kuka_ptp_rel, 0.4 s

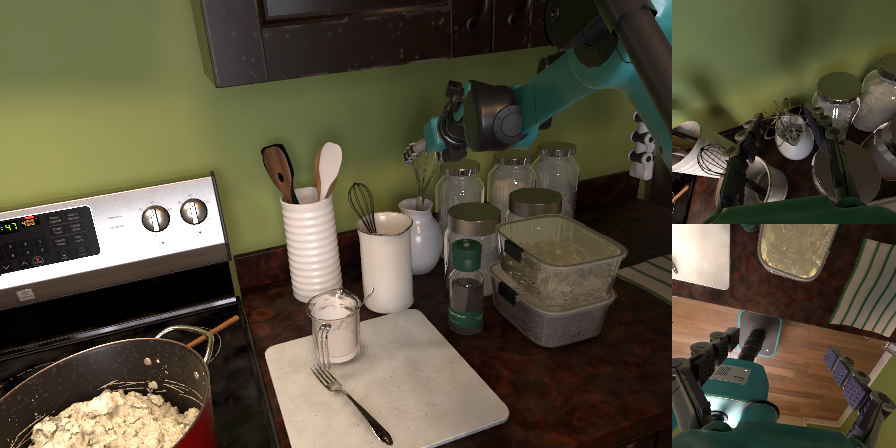R joints 1 5 105 0 90 -1, 479 -187 342, 0 0 -100, 0 -100 0, 116. L joints -17 52 113 -20 33 21, 902 -47 287, 86 -8 -51, -11 -99 -3, 59. Torso joints 300. Camera 49 390 554, 89 -24 -39, -30 -95 -9

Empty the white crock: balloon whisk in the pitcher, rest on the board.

L: PTP_REL {A1 -0.13, A2 3.14, A3 -0.78, A4 0.54, A5 1.97, A6 -0.79}
L: GRIP(49.5)
